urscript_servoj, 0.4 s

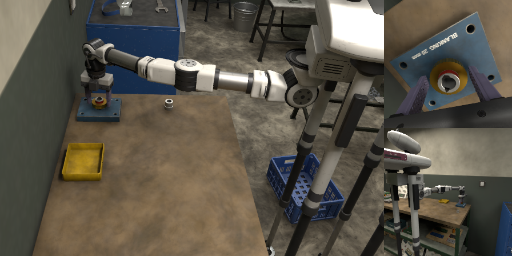R joints -11 90 94 31 87 89 70, 948 -61 50, -1 1 -100, -100 1 1, 68. Torso joints 654. Base. Camera 454 1111 930, 8 -78 -62, -98 -17 8
servoj([-0.1851, 1.5737, 1.6393, 0.5464, 1.5142, 1.5449, 1.2184])
rq_move(98)
set_torso([0.654])
set_base([0.000, 0.000, 0.0000])

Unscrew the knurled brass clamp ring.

servoj([-0.1925, 1.5725, 1.6316, 0.5570, 1.5181, 1.5438, 2.1508])
